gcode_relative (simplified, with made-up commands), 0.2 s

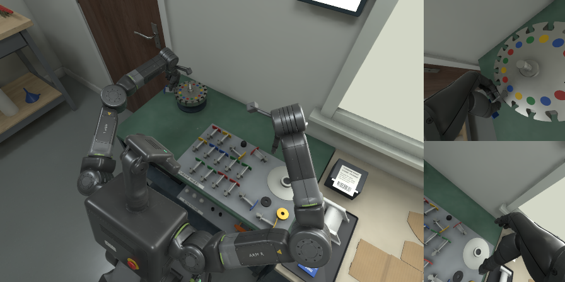R 501 -287 308, 0 0 -100, 100 0 0, 96, tips 15 -12 123, 21 106 124, 4 106 125, -13 107 122, -28 104 102. L 699 353 77, -35 16 -92, -92 -25 31, 7, tips 14 -35 124, 24 -57 125, 6 -57 125, -10 -43 56, -22 -42 51. Base. Camera -22 -357 943, 50 32 -80, 53 -85 -1

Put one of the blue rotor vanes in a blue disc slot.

T2 G91 G1 X0.0 Y0.0 Z0.0 A0.0 B0.0 C0.0 S13.8
T2 M100 (thumb) 0.9 2.7 0.0
T2 M100 (index) 0.0 -2.6 -0.1
T2 M100 (middle) 0.0 -4.0 0.0
T2 M100 (ring) 0.5 2.5 2.4
T2 M100 (little) -0.4 1.0 1.1
